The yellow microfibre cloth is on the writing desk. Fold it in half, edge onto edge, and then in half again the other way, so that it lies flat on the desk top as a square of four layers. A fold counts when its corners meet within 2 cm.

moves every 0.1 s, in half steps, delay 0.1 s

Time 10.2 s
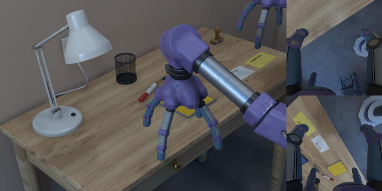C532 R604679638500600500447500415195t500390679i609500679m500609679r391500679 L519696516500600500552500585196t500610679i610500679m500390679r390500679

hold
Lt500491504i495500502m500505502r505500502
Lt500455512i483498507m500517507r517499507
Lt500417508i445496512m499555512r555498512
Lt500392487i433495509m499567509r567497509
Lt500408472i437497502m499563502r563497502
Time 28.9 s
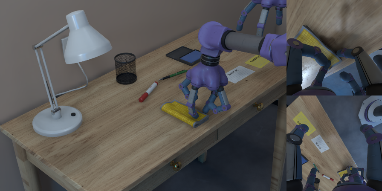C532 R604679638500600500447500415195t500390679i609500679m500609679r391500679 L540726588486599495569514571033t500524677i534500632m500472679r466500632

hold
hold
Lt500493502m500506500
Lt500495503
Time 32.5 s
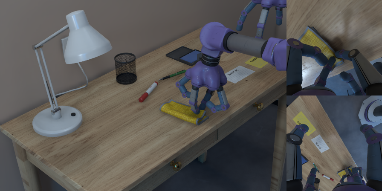C532 R604679638500600500447500415195t500390679i609500679m500609679r391500679 L538726590481598499561513578006t500520679i534500632m500494676r466500632

Lt500511501
Lt500508500
Lt500505499
Lt500507499
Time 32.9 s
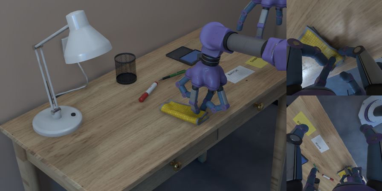C532 R604679638500600500447500415195t500390679i609500679m500609679r391500679 L538726590481598499561513578019t500533680i534500632m500494676r466500632

Lt500501498
Lt500495497
L500498500
L500484500
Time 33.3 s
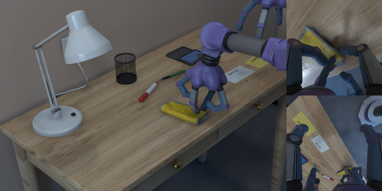C532 R604679638500600500447500415195t500390679i609500679m500609679r391500679 L538726590481598499561513578022t500535678i534500632m500494676r466500632

L500470500t500499500
L500468500
L500472500
hold
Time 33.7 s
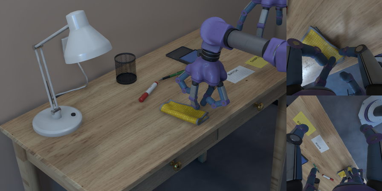C532 R604679638500600500447500415195t500390679i609500679m500609679r391500679 L538721590481598499562513578018t500532677i534500632m500494676r466500632

L501494501
hold
hold
Lt500495500m500494501
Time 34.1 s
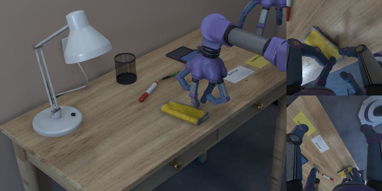C532 R604679638500600500447500415195t500390679i609500679m500609679r391500679 L538719590481598499562513578018t500532677i534500632m500494676r466500632

hold
Lm500494501
Lt500499500m500494501
Lm500494501
